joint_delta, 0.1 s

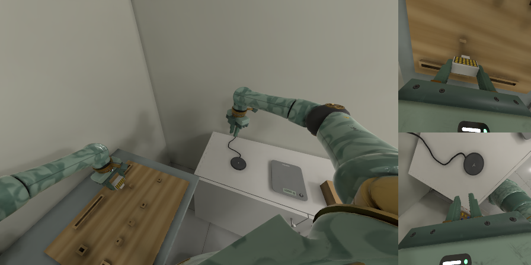R joints 74 55 -80 73 112 -98 132, 510 -422 1049, 1 1 -100, -100 -9 -1, 20. L joints 75 19 -104 52 109 -76 -76, 550 189 930, 0 1 -100, -73 68 0, 55. Torso joints 480. Base. Camera 105 -36 1525, 68 -31 -67, -41 -91 0

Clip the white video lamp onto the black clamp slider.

L535609492650488488564490 B500500500
